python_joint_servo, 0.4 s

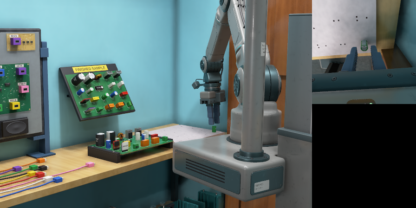R joints 30 42 5 98 -9 45 -33, 522 -239 45, -9 -2 -100, 25 -97 -1, 27. Torso joints 509. Base. Camera -937 1014 407, 82 -55 -15, -56 -83 0
arm.servo_j([0.520, 0.725, 0.091, 1.708, -0.162, 0.793, -0.584])
arm.gripper.move(0.027)
torso.move(0.509)
base.move(0.000, 0.000, 0.000)

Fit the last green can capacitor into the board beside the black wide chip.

arm.servo_j([0.517, 0.748, 0.087, 1.709, -0.165, 0.769, -0.580])
